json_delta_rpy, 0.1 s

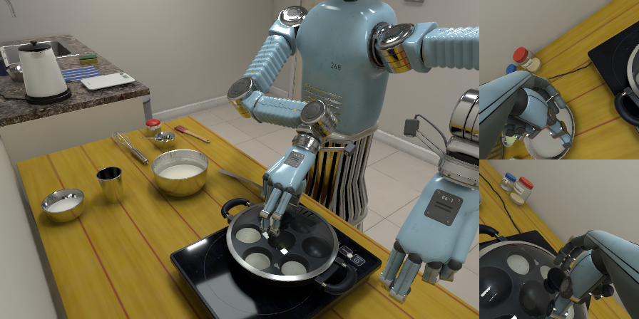R 469 244 945, 4 0 -100, 95 31 4, 93, tips 11 25 126, 25 134 128, 6 134 128, -9 63 67, -21 61 58. L 461 520 1038, -47 -8 -88, -87 -15 47, 50, tips 14 -59 129, 25 -126 128, 7 -126 128, -10 -63 64, -21 -62 56. Camera 902 665 1458, -51 -69 -52, -81 59 0

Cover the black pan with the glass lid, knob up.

{"right": {"position": {"x": 0.4, "y": -1.2, "z": 8.9}}}
